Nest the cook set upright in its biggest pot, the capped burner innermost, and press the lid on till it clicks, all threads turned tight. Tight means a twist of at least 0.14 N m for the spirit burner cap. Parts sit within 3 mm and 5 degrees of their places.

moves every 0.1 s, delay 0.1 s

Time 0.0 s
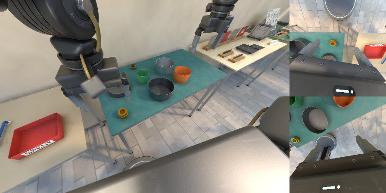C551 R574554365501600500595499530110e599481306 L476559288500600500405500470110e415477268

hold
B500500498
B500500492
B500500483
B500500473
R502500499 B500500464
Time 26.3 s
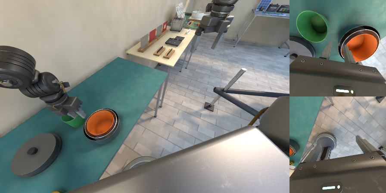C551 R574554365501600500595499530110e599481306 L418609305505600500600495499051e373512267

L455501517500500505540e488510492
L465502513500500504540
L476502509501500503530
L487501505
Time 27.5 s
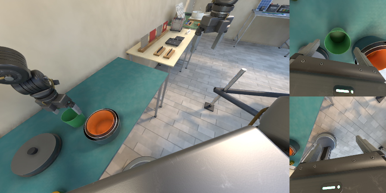C551 R574554365501600500595499530110e599481306 L402615310500600500600500499110e369519266

L500515500
L500509500
hold
L500500500500500500500
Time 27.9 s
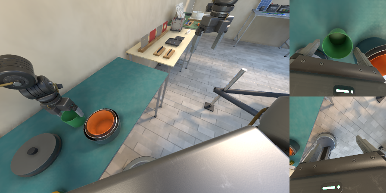C551 R574554365501600500595499530110e599481306 L402619310500600500600500499110e368522267

hold
L500500500500500500475
L500500500
hold
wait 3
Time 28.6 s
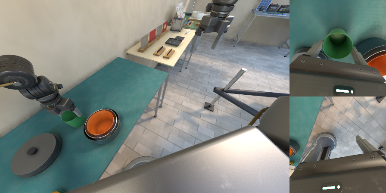C551 R574554365501600500595499530110e599481306 L402619310500600500600500499088e368522267

hold
L500500500500500500495
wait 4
L500487500500498500500
L501474500500495500500
L505456499500489500500
L511448496499485500500e508467489
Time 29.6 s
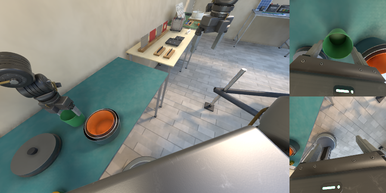C551 R574554365501600500595499530110e599481305 L403615310500600500600500501088e368519266

L521445494500482500500e513464491
L531448492500481500500e517465495
L542458489500481500500e520471502
L550469488499482500500e524476509
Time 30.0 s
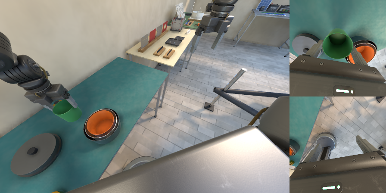C551 R574554365501600500595499530110e599481306 L411593308500600501597500526088e374504263

L557481486499481500500e528482516
L560489485499481500500e531486521
L560497485500481499500e532489523
L556502486500483499500
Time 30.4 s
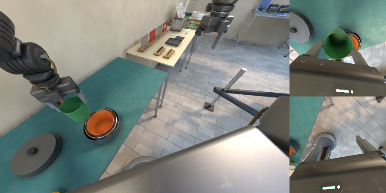C551 R574554365501600500595499530110e599480306 L432586303499600500588501548088e385498270

L542508489500486499500
L529511493500490499500
L514509496500494499500
L505505499
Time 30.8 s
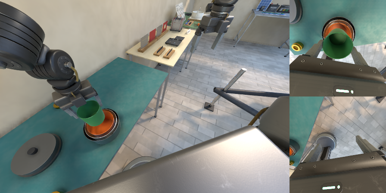C551 R574555365501600500595499530110e599481306 L447589299500600500578500562088e393498277

hold
hold
hold
L500511500
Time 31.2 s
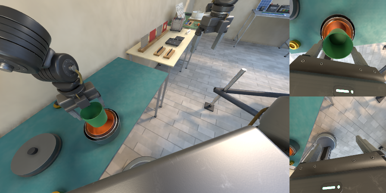C551 R574555365501600500595499530110e599481306 L447590299500600500577500563088e393499277

L500523500
L500535499
L500540500
L500542500e503528519
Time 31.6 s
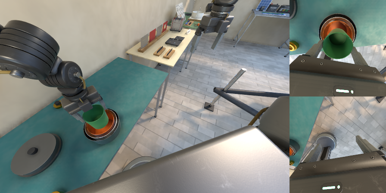C551 R574555365501600500595499530110e599481306 L447599299500600500577500563088e393506282

L500540500
L500532500
L500524499500500500500
L500515500
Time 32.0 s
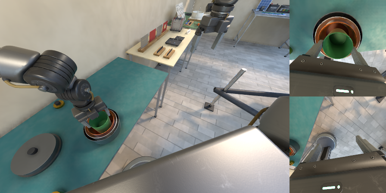C551 R574555365501600500595499530110e599481306 L447613299500600500577500563088e394516288

L500509500
hold
hold
hold
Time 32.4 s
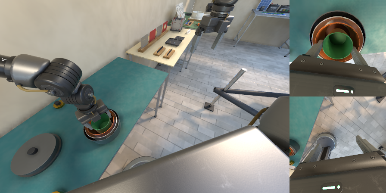C551 R574554365501600500595499530110e599481306 L447616299500600500577500563088e394518289

L500500499500500500510
L500500499500500500507
hold
L500500500
L500494500
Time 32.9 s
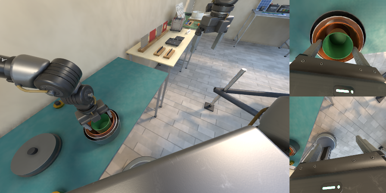C551 R574554365501600500595499530110e599481306 L447616299500600500577500563095e394518289

L500484500
L493478503500497500460
L483480508500492500460
L468488514500487500467
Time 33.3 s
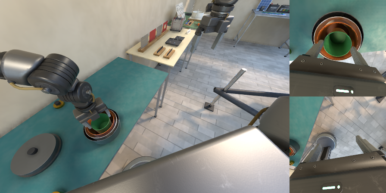C551 R574555365501600500595499530110e599481305 L447612299500600500577500564081e394514287

L455495520500483500500e470500478
L447501524500481500500e469504477
L445503526500479500500
L444504526500479500500
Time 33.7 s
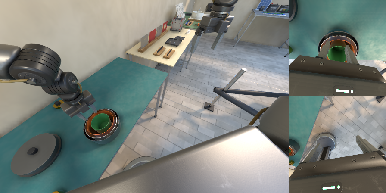C551 R574555365501600500595499530110e599481306 L430609307500600500560500580048e381514277

L445505526500479501500
L445507525500479501500
L445507525500479501500
L445508525500479500500
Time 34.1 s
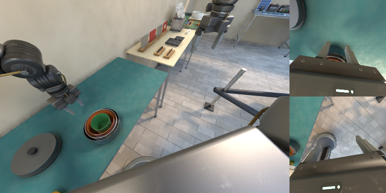C551 R574554365501600500595499530110e599481306 L411610316500600500539500592048e375518273

L445508526501480500500e493509497
L445508525501479501500
L445508526501479501500
L446509526500479501500
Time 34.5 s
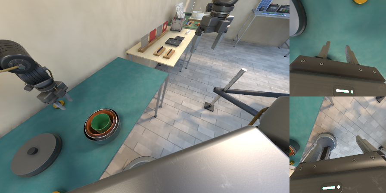C551 R574555365501600500595499530110e599481306 L388614326500600500510500600048e371523271

L445511527500479501500
L447512525500480501500
L449514524500480501500
L457514521501483501500
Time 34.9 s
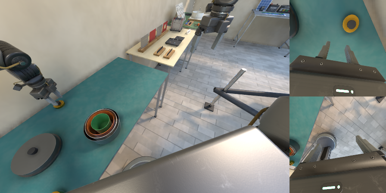C551 R574555365501600500595499530110e599481306 L370617334500600499486501599048e373528276

L469515516501487501500
L482512510501492500500
L492507505500496500500
hold
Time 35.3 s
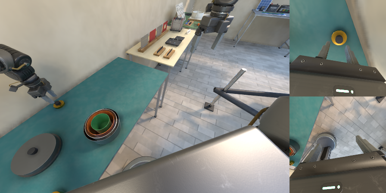C551 R574555365501600500595499530110e599481305 L356623340501600500468500595048e379538284

hold
hold
L499511500
L498521499
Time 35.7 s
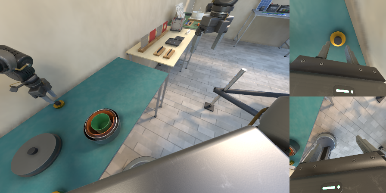C551 R574555365501600500595499530110e599481306 L356623341500600500467500594048e380538284

L498528498
L499525499
L500518500
L501510500
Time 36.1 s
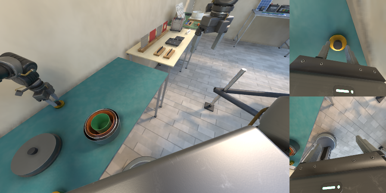C551 R574555365501600500595499530110e599481306 L356633340500600500467501594048e380545285

hold
L500501500
hold
L500500500500500500460
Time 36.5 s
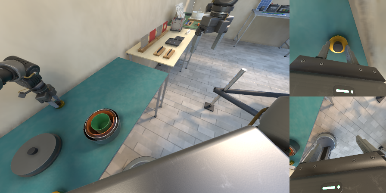C551 R574555365501600500595499530110e599481306 L356634340500600500467500594048e379545285

L500500500500500500460
L500500500500500500460
L500500500500500500460
L500500500500500500469
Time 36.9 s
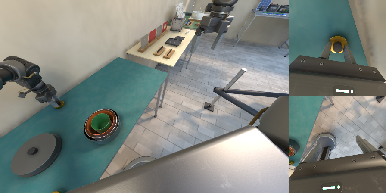C551 R574555365501600500595499530110e599481306 L356634340500600500467500594029e380546285

hold
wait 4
L500488500
L500475500
L500458500
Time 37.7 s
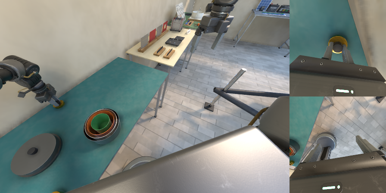C551 R574555365501600500595499530110e599481305 L356631340500600500467500594028e380543285

L501450499
L501444499
L501447499
L500457500
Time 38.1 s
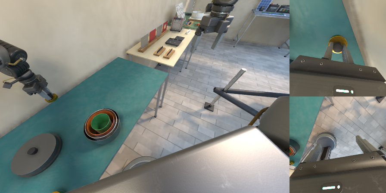C551 R574555365501600500595499530110e599481306 L356612340500600500467500594028e380531284

L500469500
L500484500
hold
hold
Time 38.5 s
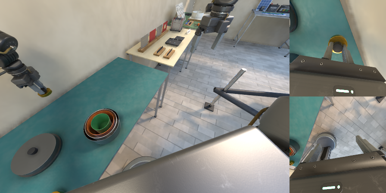C551 R574555365501600500595499530110e599481306 L356603340500600500467500594028e383527284

hold
B497500504
B488500516
B475499534
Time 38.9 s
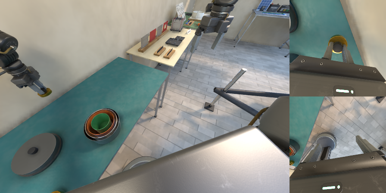C552 R574555364501600500595499530110e599481304 L356604340500600499467501594028e383527283

R499498496 L499498495501499500500 B462498552
R497496494 L497497493 B452497564
R497496495 B448497569
R499498498 B447497569
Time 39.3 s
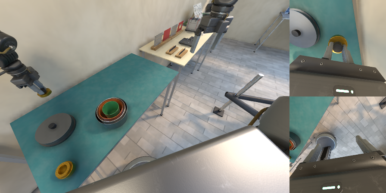C551 R574555365501600500595499530110e601481306 L356604340500600500466500594028e384527289

L502499501 B451497565
B460498553
L501500501 B471499538
R501502503 L501502504 B483499520
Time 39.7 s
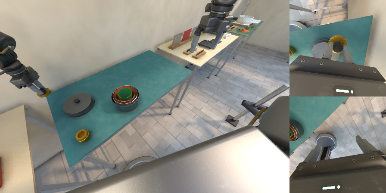C551 R573554365501600501595499530110e599481307 L355603340500600501466500594028e382527284

hold
R503502503 L503501505
hold
R501500500
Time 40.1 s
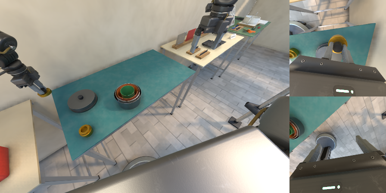C551 R574555365501600500595499530110e599481305 L356603340500600500466500594028e382527283

hold
hold
hold
hold
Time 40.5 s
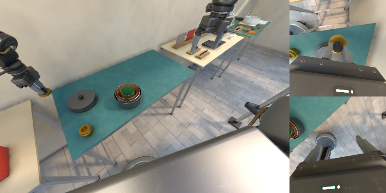C551 R574554365501600500595499530110e599481306 L356603340500600500466500594028e383527284

L504493498500498500500
L509486493500496500500
L521486485500491500500e482479476
L534492479500488500500e477477469
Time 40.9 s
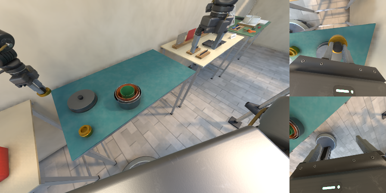C551 R574555365501600500595499530110e599481306 L359600338500600500462500592028e380523280

L545499473500485500500e474480465
L550503470500483499500e477487468
L552506468500482499500e483490474
L551508468500482499500e488494481
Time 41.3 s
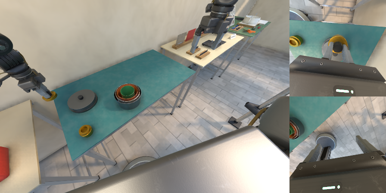C551 R574555365501600500595499530110e599481306 L374600329500600500445499584028e372518270

L551508468499482499500
L552509468499482499500
L551510468499481499500
L551511469500482499500
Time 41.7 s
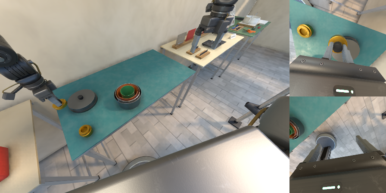C551 R574554365501600500595499530110e599481306 L395604316500600500426499567028e368517264

L551513469500482499500
L550514469499482499500e508503512
L548515471499482499500
L545516472499483500500
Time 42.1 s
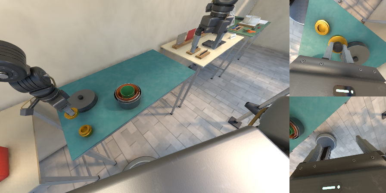C551 R574554365501600500595499530110e599481306 L411608306500600501414500550028e369519266

L535517479499487500500
L523515486499491499500
L511511493500495499500
hold
